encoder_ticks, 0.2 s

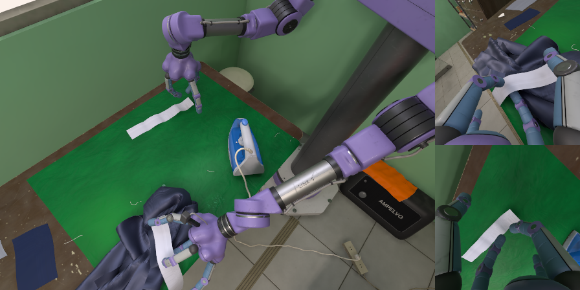R joints 24 10 76 53 -124 -57, 618 -345 87, 1 0 -100, -13 99 0, 195, tips 0 -110 179, 20 0 179, 0 109 179, -19 0 179. L joints 44 -4 23 10 -14 103, 895 185 57, 82 -9 -57, 9 -95 28, 195, tips 0 110 179, 23 0 179, 0 -110 179, -22 0 179. Camera 871 309 810, -30 -44 -85, -88 48 6
2322,2163,2913,2651,635,1404,195,0,-110,179,20,0,179,0,109,179,-19,0,179,2552,2005,2310,2163,1885,3222,195,0,110,179,23,0,179,0,-110,179,-22,0,179

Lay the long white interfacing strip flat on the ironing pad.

2322,2163,2913,2652,635,1404,195,0,-110,179,20,0,179,0,109,179,-20,0,178,2575,2006,2269,2168,1903,3208,195,0,110,179,23,0,179,0,-110,179,-22,0,179
